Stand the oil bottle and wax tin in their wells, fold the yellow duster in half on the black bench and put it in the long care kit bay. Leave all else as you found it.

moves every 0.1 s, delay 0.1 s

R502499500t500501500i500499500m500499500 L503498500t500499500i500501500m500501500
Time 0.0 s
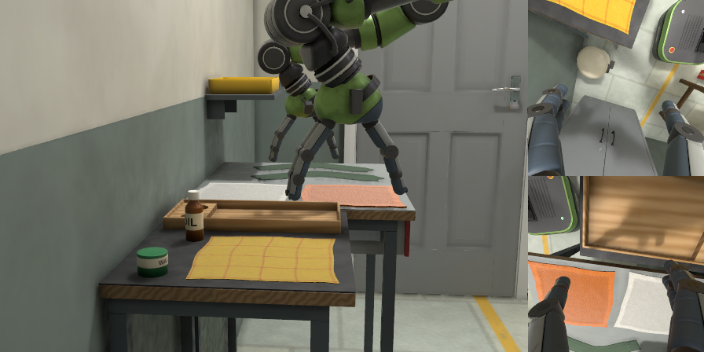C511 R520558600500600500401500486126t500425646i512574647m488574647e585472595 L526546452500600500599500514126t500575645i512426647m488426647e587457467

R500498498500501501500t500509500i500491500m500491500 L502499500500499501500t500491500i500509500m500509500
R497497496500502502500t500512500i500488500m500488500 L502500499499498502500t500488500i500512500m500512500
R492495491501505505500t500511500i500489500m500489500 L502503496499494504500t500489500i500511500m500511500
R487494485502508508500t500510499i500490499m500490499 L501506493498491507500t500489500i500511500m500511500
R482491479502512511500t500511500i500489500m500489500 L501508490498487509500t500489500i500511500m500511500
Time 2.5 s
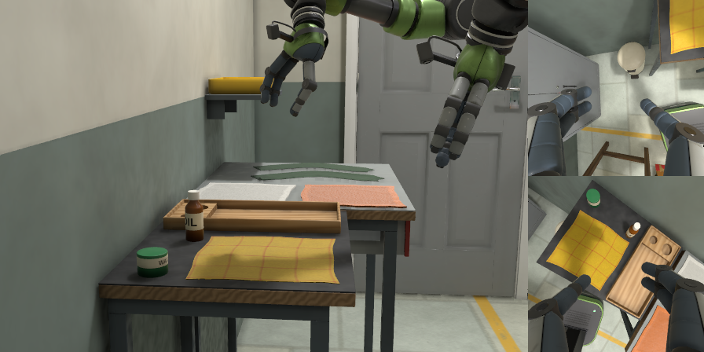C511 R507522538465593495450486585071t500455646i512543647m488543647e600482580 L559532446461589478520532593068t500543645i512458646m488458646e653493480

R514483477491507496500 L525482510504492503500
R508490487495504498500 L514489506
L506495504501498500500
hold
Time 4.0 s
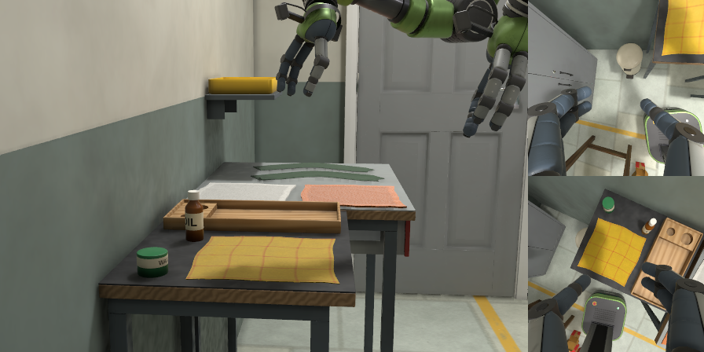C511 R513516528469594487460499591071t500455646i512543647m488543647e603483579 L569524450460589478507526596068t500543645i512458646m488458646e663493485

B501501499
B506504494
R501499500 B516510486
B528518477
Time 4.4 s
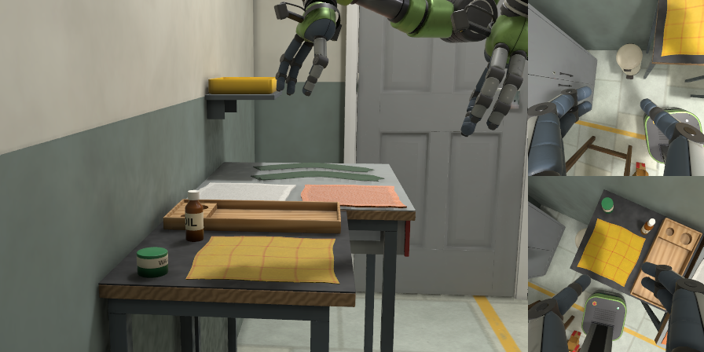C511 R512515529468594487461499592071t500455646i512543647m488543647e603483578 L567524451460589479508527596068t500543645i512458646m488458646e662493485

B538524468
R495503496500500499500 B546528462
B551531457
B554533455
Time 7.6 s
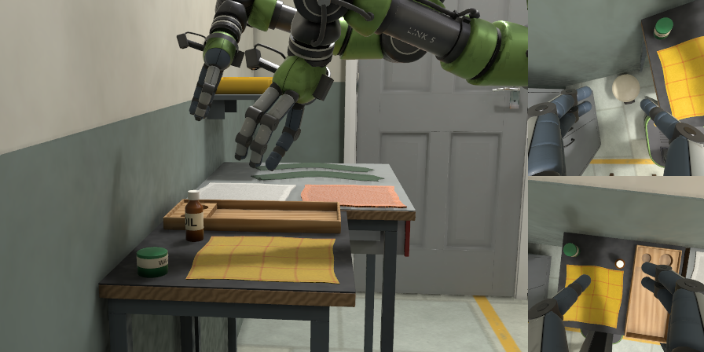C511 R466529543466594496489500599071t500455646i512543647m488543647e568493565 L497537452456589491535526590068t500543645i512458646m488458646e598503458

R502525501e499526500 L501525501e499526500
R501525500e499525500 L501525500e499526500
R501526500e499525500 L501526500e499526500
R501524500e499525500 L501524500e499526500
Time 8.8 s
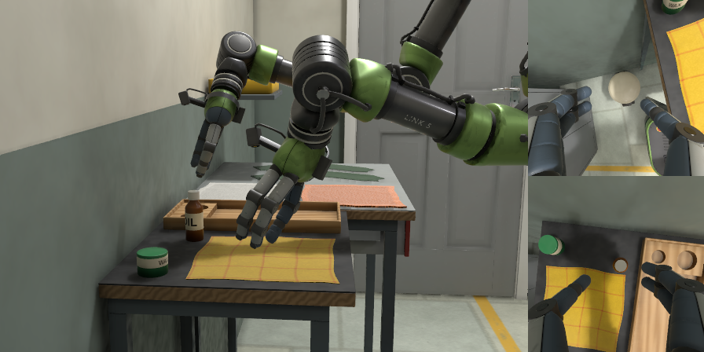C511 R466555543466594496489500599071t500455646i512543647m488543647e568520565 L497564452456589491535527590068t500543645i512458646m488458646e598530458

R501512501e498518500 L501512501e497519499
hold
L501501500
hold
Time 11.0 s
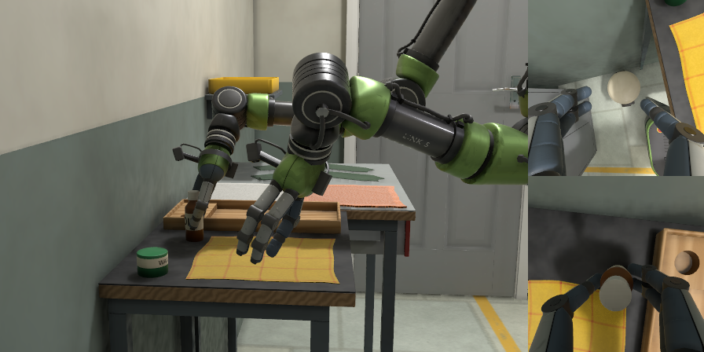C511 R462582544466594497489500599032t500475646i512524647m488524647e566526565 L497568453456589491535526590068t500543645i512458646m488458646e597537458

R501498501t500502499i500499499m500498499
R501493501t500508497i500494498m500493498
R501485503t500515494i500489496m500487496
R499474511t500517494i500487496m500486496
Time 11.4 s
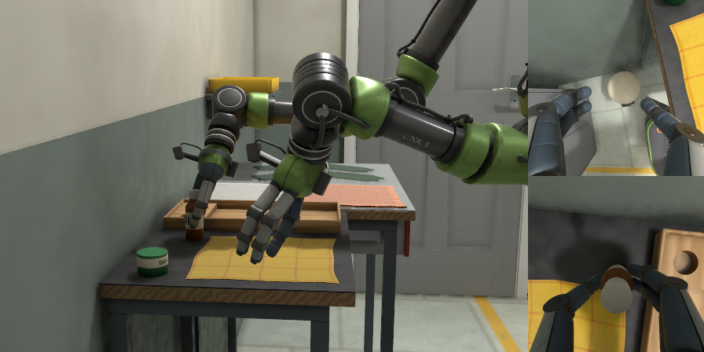C511 R462581545466594497489500599029t500477645i512522647m488523646e566526565 L497568453456589491535526590068t500543645i512458646m488458646e597537458

R496468523i500487496m500486496
R492472541t500516494i500486495m500485495
R489483554t500517493i500485495m500484495
R489496559
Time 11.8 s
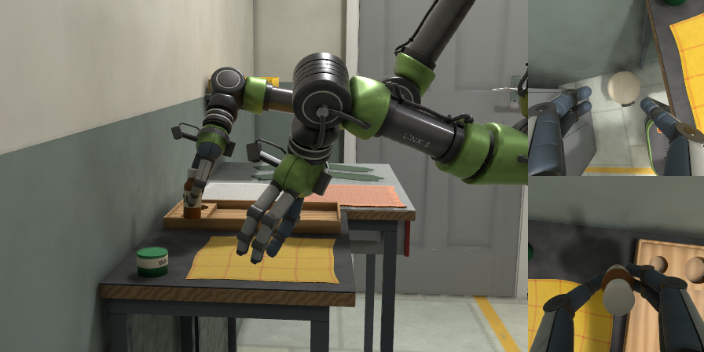C511 R460571553466594497489500599027t500478645i512522646m488523646e564525567 L497568452456589491535526590068t500543645i512458646m488458646e597537458

R490504555
R494510538t500517494
R497512521
R500510507
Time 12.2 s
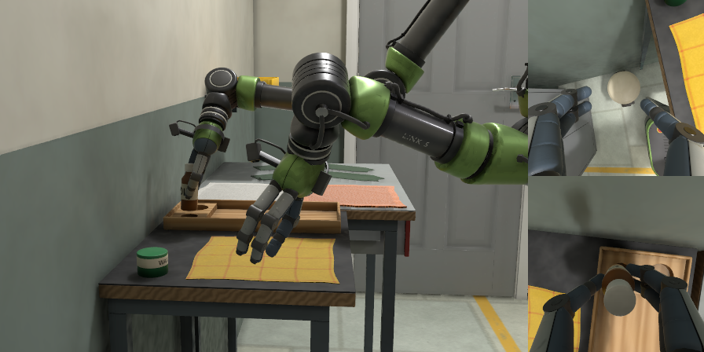C511 R457573571466594496489500599026t500479644i512522646m488523646e559522575 L497568453456589491535527590068t500543645i512458646m488458646e597537458

hold
hold
hold
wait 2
R501499499
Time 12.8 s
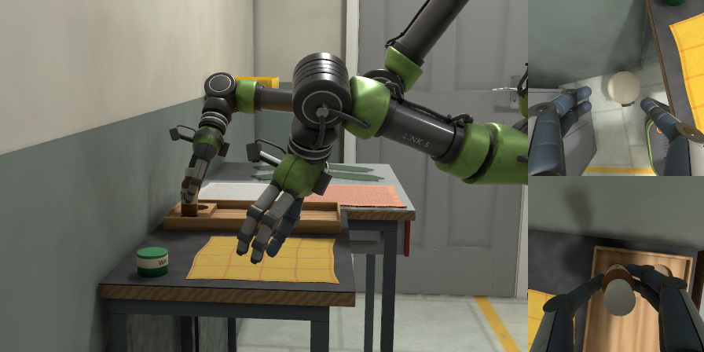C511 R457575572466594496489500599026t500479644i512522646m488523646e559521575 L497568453456589491535527590068t500543645i512458646m488458646e597537458

R500499499
hold
hold
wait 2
R501500500
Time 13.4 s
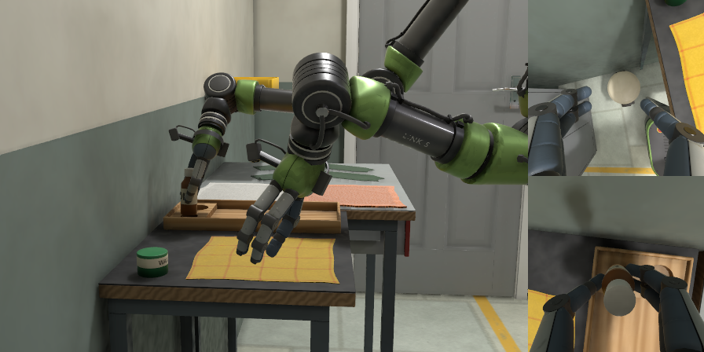C511 R456575571466594497489500599026t500479644i512522646m488523646e559521575 L497568453456589491535527590068t500543645i512458646m488458646e597537458

R500501500
R500502500
R500503500
R501505500
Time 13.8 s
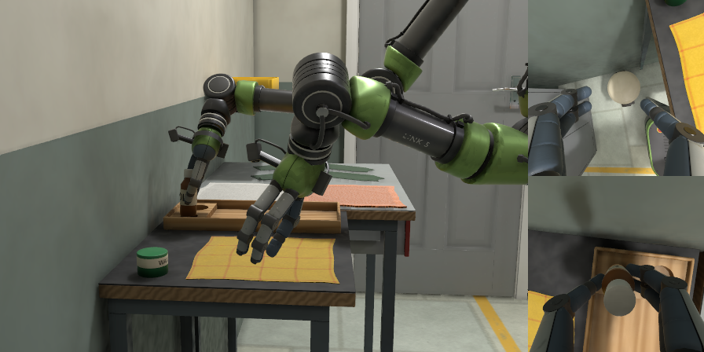C511 R456576571466594497489500599026t500479644i512522646m488523646e558521575 L497568453456589491535527590068t500543645i512458646m488458646e597537458

R501506500
R502506500
R502507500
R501509500
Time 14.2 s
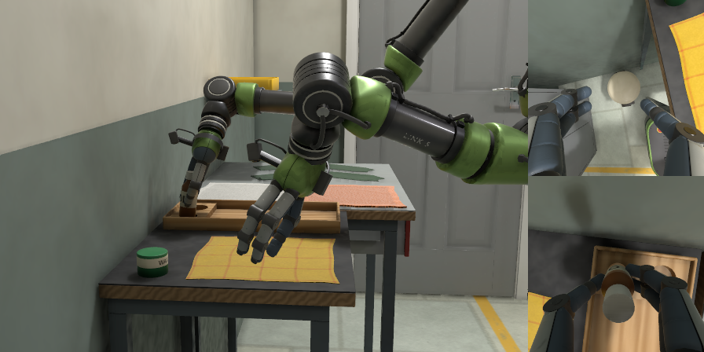C511 R456577571466594497489500599026t500479644i512521646m488523646e558521575 L497568453456589491535527590068t500543645i512458646m488458646e597537458

R500509500
R500499500
hold
hold
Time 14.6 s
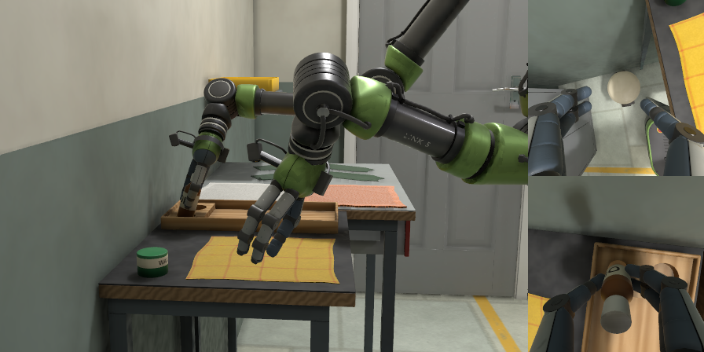C511 R456578571466594497489500599026t500479644i512520646m488523646e558521575 L497568453456589491535527590068t500543645i512458646m488458646e597537458

hold
hold
hold
Rt500514495i500488496m500486496
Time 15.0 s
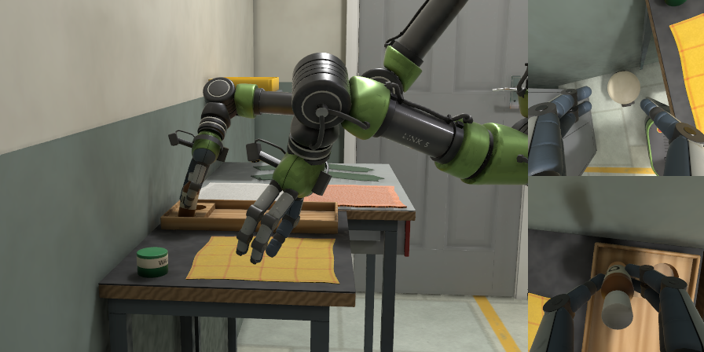C511 R456578571466594497489500599026t500479644i512521646m488523646e558521575 L497568453456589491535527590068t500543645i512458646m488458646e597537458

R502498501t500511497i500490497m500488497
Rt500509498i500492498m500490498
R503500501t500508498i500493498m500491498
R502502500t500507498i500494498m500492498
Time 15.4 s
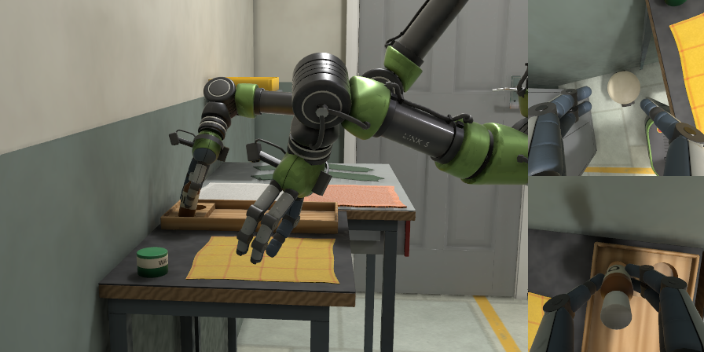C511 R456578571466594497489500599027t500478645i512521646m488523647e559521575 L497568453456589491535526590068t500543645i512458646m488458646e597537458

R501503500i500495499
R499502500t500506499
R498501500i500496499m500493498
R497500500
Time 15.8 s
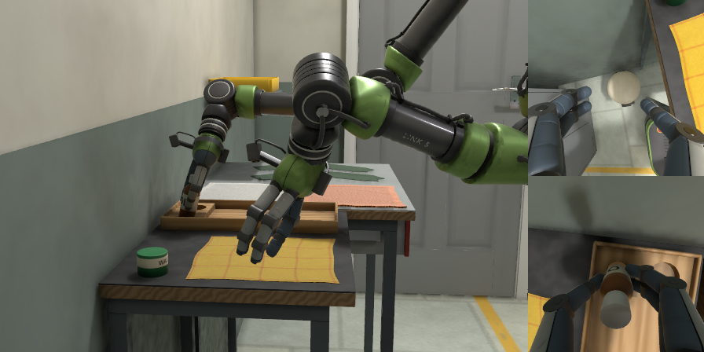C511 R456579572466594496489500599028t500477645i512521646m488523647e559521575 L497568453456589491535527590068t500543645i512458646m488458646e597537458

R497500500t500506498
R497500500m500494498
hold
hold
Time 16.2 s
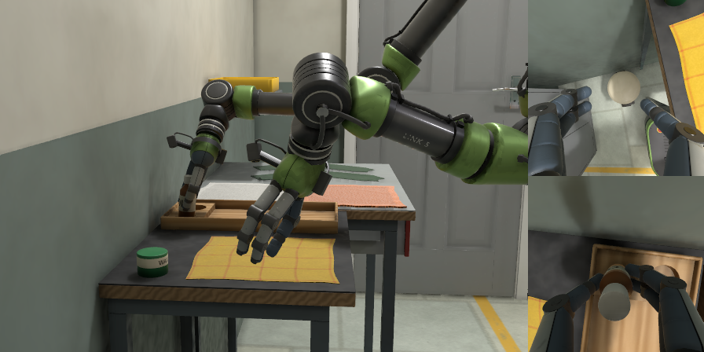C511 R455579572466594496489500599028t500477645i512521646m488522646e557520575 L497568453456589491535527590068t500543645i512458646m488458646e597537458

hold
Rt500504499i500497499m500496499
Rt500501500i500499500m500499500
R501497500t500499500i500501500m500501500
R502496500t500498500i500502500m500502500
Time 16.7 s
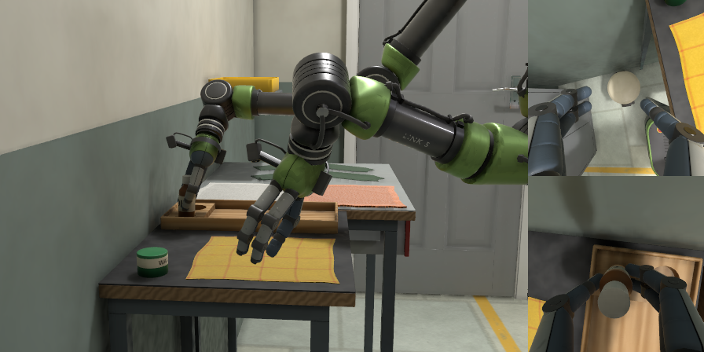C511 R455579572466594497489500599029t500476645i512521647m488523646e557520576 L497568453456589491535527590068t500543645i512458646m488458646e597537458

R506493499t500497500i500504500m500503500
R512489499t500496500i500504500m500504500
R523481497t500489500i500513500m500512500
R532474493t500481500i500520500m500519500
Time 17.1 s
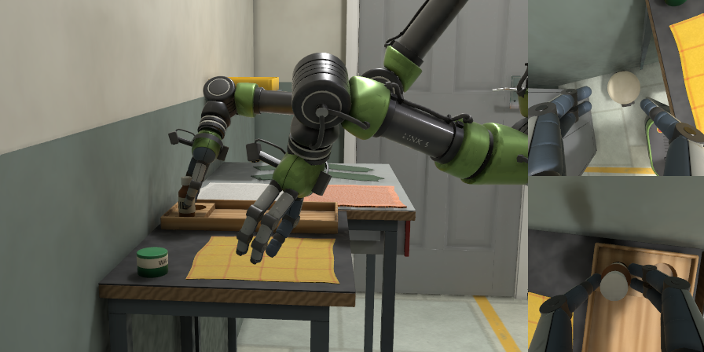C511 R457577571466594497489500599038t500472646i512526647m488527646e558521575 L497568453456589491535526590068t500543645i512458646m488458646e597537458

R534471480500501500500t500480500i500522500m500520500
R529473465
R516483450t500493500m500508500
R503492441
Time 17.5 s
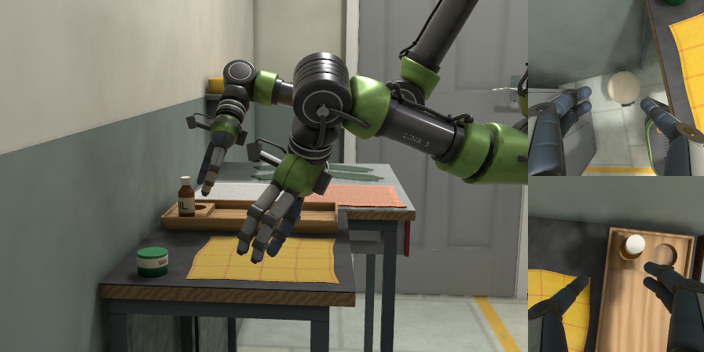C511 R467567564466594497490500600079t500451646i512548647m488547647e569527572 L497568453456589491535527590068t500543645i512458646m488458646e597537458

R493501436
R488505436
R486507436
R485507437
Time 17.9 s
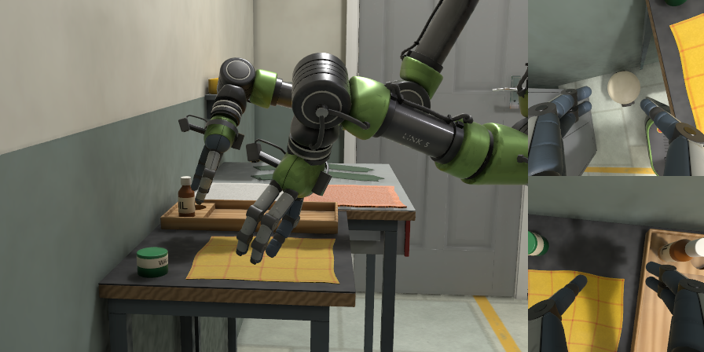C511 R465568542466594497490499600082t500450646i512549647m488549647e568527565 L497568452456589491535527590068t500543645i512458646m488458646e597537458

R485507437
R484508437
R484508438
R484508439
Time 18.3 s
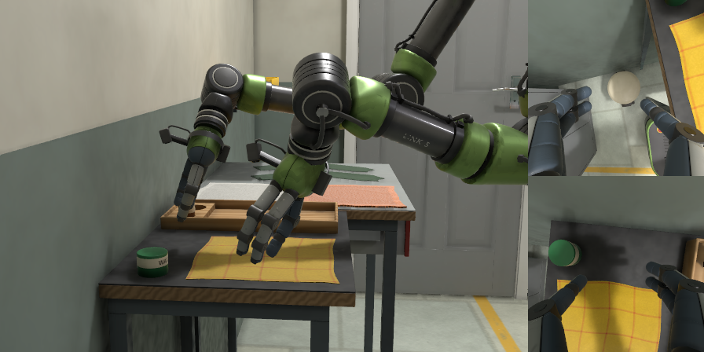C511 R459571520466594497490499600082t500450646i512549647m488549647e562523557 L497568452456589491535527590068t500543645i512458646m488458646e597537458

R486507442
R487506447
R491504459
R494502473
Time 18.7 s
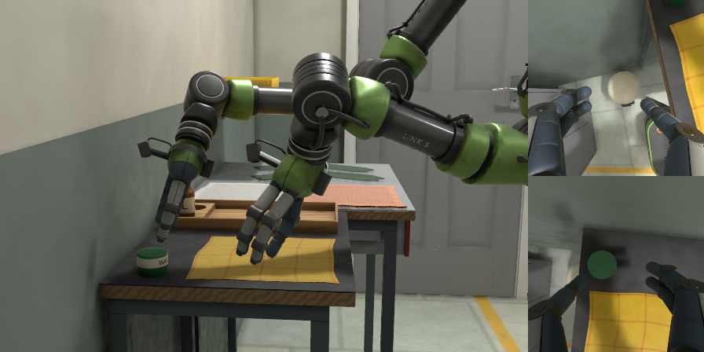C511 R454574501466594497490499600082t500450646i512549647m488549647e554516548 L497568452456589491535526590068t500543645i512458646m488458646e597537458

R498501486
hold
hold
hold
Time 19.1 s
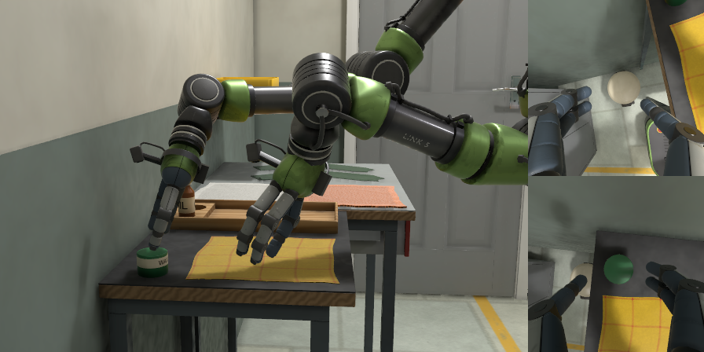C511 R453574495466594497490500600082t500450646i512549647m488549647e551512544 L497568452456589491535526590068t500543645i512458646m488458646e597537458

hold
hold
R501499502
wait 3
R499504502t500503500i500497500m500496500
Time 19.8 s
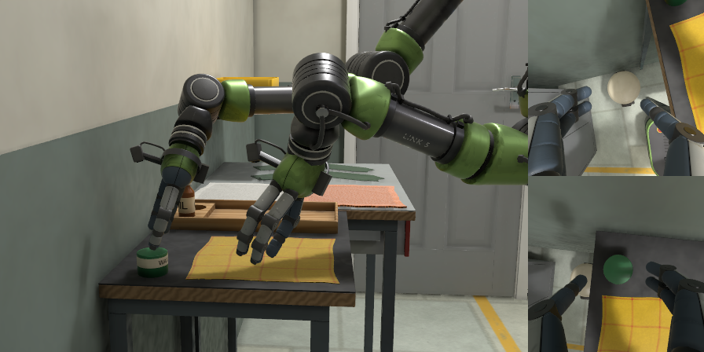C511 R453574495466594497490500600082t500450646i512549647m488549647e551513544 L497568452456589491535526590068t500543645i512458646m488458646e597537458

R497509503t500504500i500496500m500495500
R494517504499500500500t500504500i500496500m500495500
R493521503t500504500i500495500m500495500
R495521503t500504500i500495500m500495500
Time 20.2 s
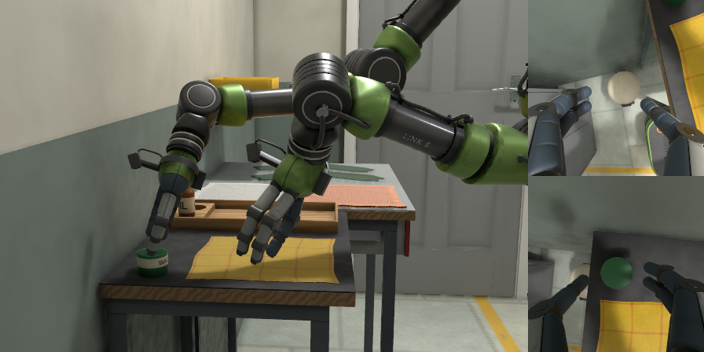C511 R451578496466594496490500600075t500454646i512546647m488545647e549511544 L497568452456589491535526590068t500543645i512458646m488458646e597537458

R498516501t500504500i500495500m500495500
R501509501t500505500i500495500m500495500
Rt500505500i500495500m500495500
Rt500505500i500495500m500495500
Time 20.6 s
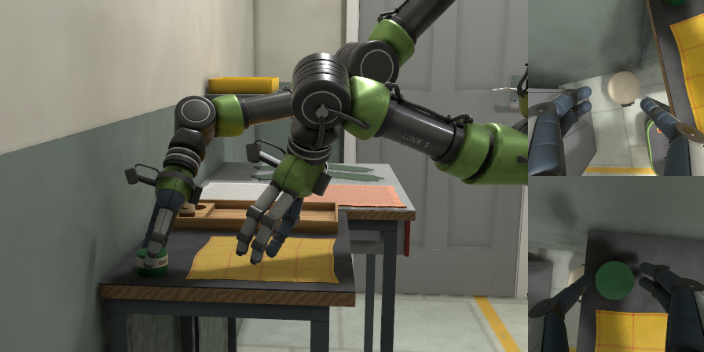C511 R450584496466594496490500600064t500459646i512540647m488539647e546508543 L497568452456589491535526590068t500543645i512458646m488458646e597537458

Rt500505500i500495500m500495500
Rt500505500i500495500m500495500
Rt500505500i500495500m500495500
Rt500505500i500495500m500495500
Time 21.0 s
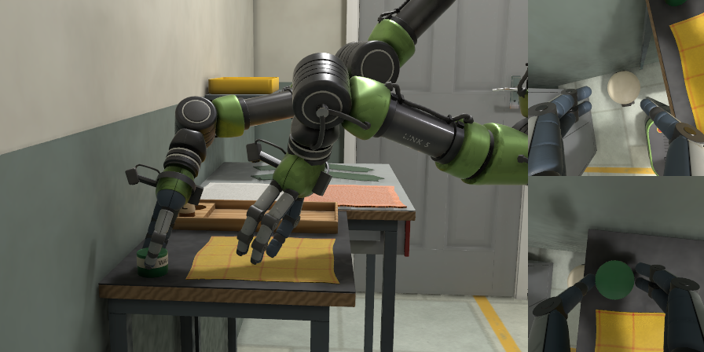C511 R450584496466594496490501600052t500464646i512534647m488534647e546508543 L497568452456589491535526590068t500543645i512458646m488458646e597537458

Rt500500499i500495500m500495500
Ri500494500m500499500
R501497501t500499500i500494500
R501493501i500494500m500501500
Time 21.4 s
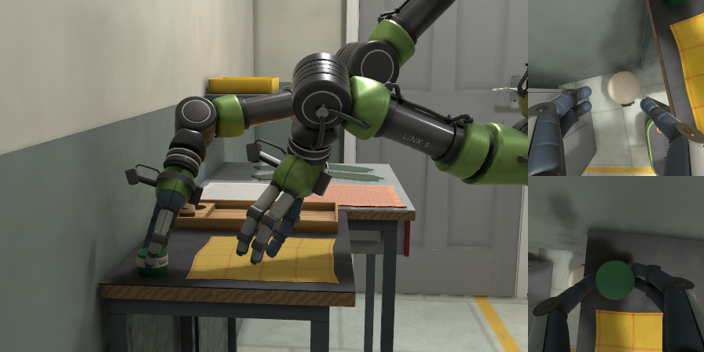C511 R450584496466594496490501600048t500465645i512529647m488531647e546508543 L497568452456589491535526590068t500543645i512458646m488458646e597537458

R502486502t500508499i500495499m500494499
R504475510t500516496i500491497m500488497
R507468521t500521494i500487496m500484496
R512472537m500484496
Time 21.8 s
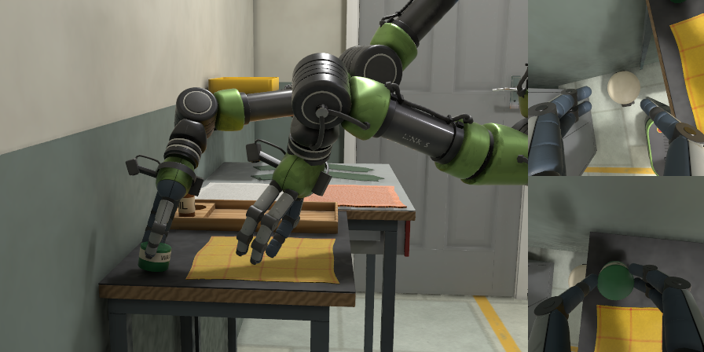C511 R450579498466594496490501600042t500468645i512525646m488530647e548510544 L497568452456589491535526590068t500543645i512458646m488458646e597537458

R516482551t500519495i500487496m500482495
R518492559
R519497563
R519499563
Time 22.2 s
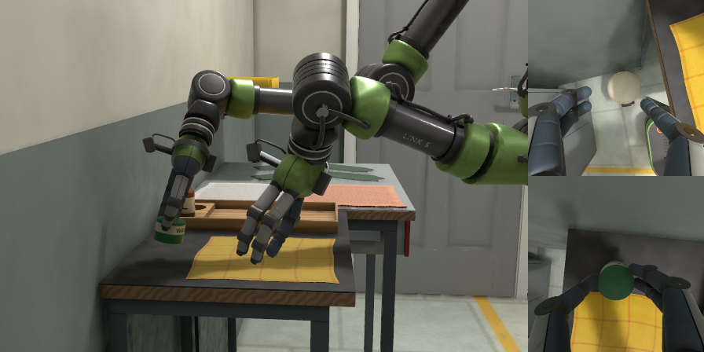C511 R455573515466594496490501600041t500469644i512525646m488530647e556518552 L497568452456589491535526590068t500543645i512458646m488458646e597537458

R519499563
R519499562
R519499562
R519499562
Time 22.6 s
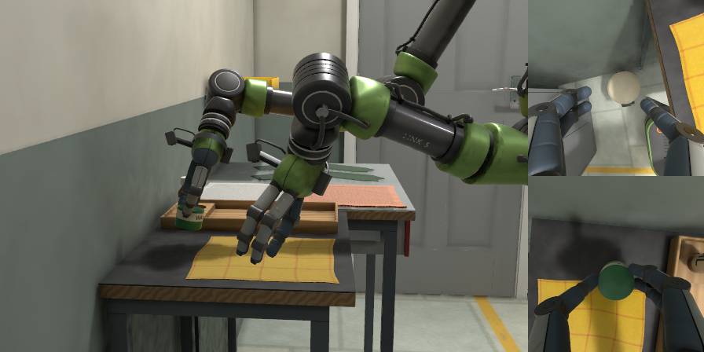C511 R461573536466594496490501600041t500469644i512525646m488530647e564525561 L497568452456589491535526590068t500543645i512458646m488458646e597537458

R519499562
R519500562
R518500562
R513500563
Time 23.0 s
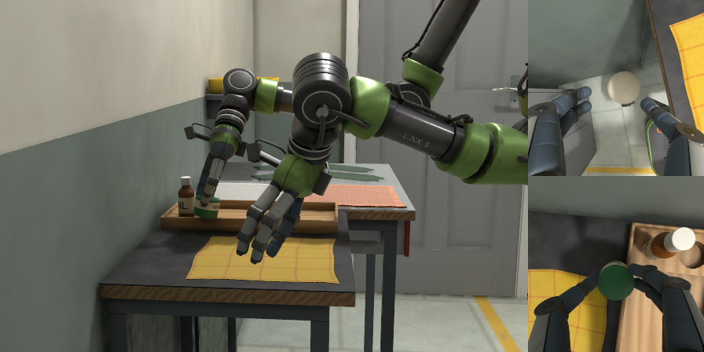C511 R468573558466594496490501599041t500469644i512525646m488530647e570528569 L497568453456589491535526590068t500543645i512458646m488458646e597537458

R505499563
R490499559
R476499554
R468502546
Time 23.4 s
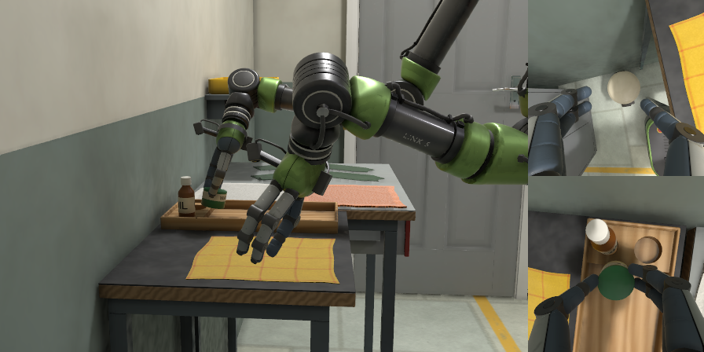C511 R468573579466594496490501599041t500469644i512525646m488530647e570527576 L497568453456589491535527590068t500543645i512458646m488458646e597537458

R467505538
R477510525
R488511513
R498509504
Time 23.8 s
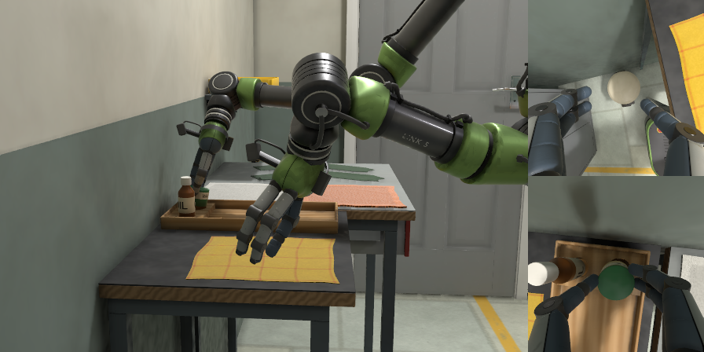C511 R457575591466594496490501599041t500469644i512525646m488530647e557519583 L497568453456589491535527590068t500543645i512458646m488458646e597537458

hold
hold
hold
hold
hold
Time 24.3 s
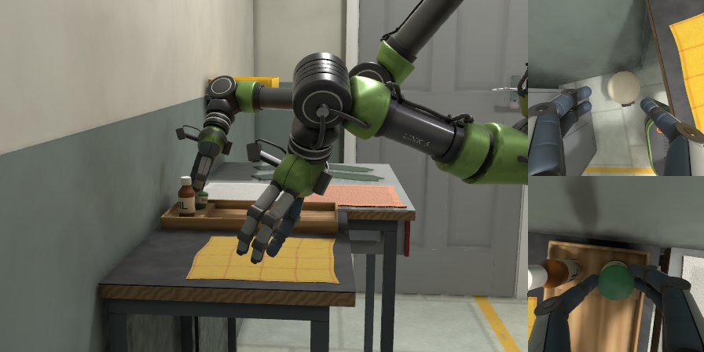C511 R457577592466594496490501600041t500469644i512525646m488530647e556518584 L497568453456589491535527590068t500543645i512458646m488458646e597537458

hold
R500499499
hold
hold
R501498499
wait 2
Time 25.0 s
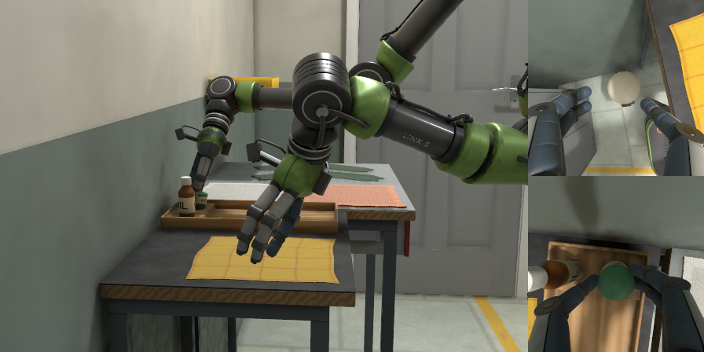C511 R457577591466594496490501600041t500469644i512525646m488530647e556517584 L497568453456589491535527590068t500543645i512458646m488458646e597537458

Rt500517496i500489497m500483496
R501499500t500514498i500491498m500486497
R501500501t500512498i500492498m500487497
R500501501t500510498i500494498m500488497
R500503501t500510498i500495499m500489498
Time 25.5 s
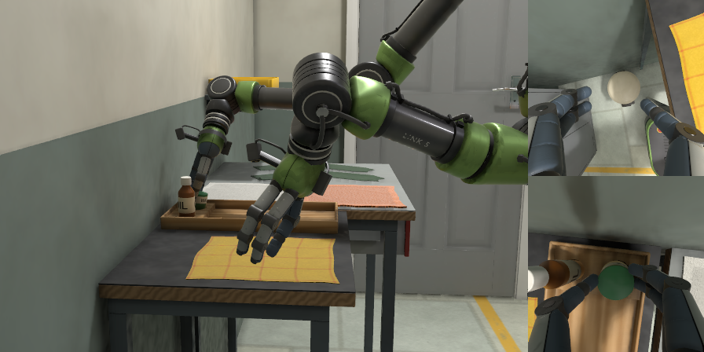C511 R457577591466594496490501600042t500468645i512525646m488530647e556517584 L497568453456589491535527590068t500543645i512458646m488458646e597537458

R499504500t500509498m500490498
R498504499i500495499
R497503498t500508499
R497504498i500496499
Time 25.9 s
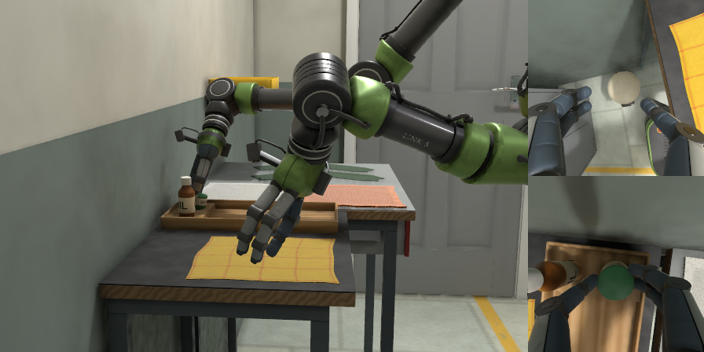C511 R456578592466594496490501600042t500468645i512525646m488530647e555517584 L497568453456589491535527590068t500543645i512458646m488458646e597537458

R497504499
Rt500507499i500498500m500491498
R499501499i500499500
Rm500489498
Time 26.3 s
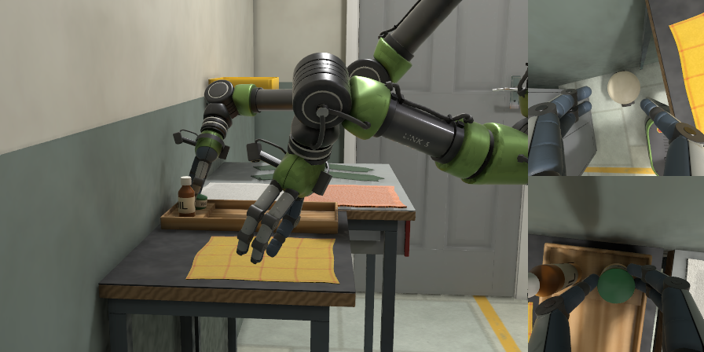C511 R455580591466594496490501600041t500469645i512523646m488530647e554516584 L497568453456589491535527590068t500543645i512458646m488458646e597537458

hold
Rt500505499m500492498
R501498499t500502500i500499500m500497500
Rt500499500i500501500m500501500
